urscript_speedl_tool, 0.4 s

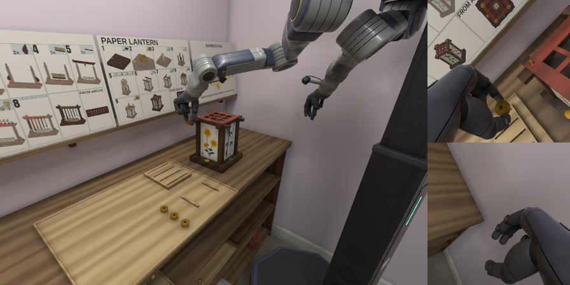R 457 280 947, 0 100 0, 3 0 100, 34, tips 15 23 125, 24 71 126, 6 71 125, -10 40 67, -21 39 60. L -89 272 798, -1 100 0, 65 0 -76, 10, tips 15 -29 124, 16 -64 125, 6 -45 62, -10 -42 56, -22 -42 51. Base. Camera 498, 1 41 91, 100 -3 0

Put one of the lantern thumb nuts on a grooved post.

speedl(in_tool([0.000, 0.000, 0.000, 0.00, 0.00, 0.00]), a=5) # right
rq_move(165) # right
set_thumb([0.000, 0.000, 0.000]) # right
set_index([0.000, 0.000, 0.000]) # right
set_middle([0.000, 0.000, 0.000]) # right
set_ring([0.000, 0.000, 0.000]) # right
set_little([0.000, 0.000, 0.000]) # right
speedl(in_tool([0.170, -0.091, -0.081, 0.00, 0.01, 0.55]), a=5) # left
rq_move(255) # left
set_thumb([0.000, 0.000, 0.000]) # left
set_index([0.000, 0.000, 0.000]) # left
set_middle([0.000, 0.000, 0.000]) # left
set_ring([0.000, 0.000, 0.000]) # left
set_little([0.000, 0.000, 0.000]) # left
set_base([0.000, 0.000, 0.000])
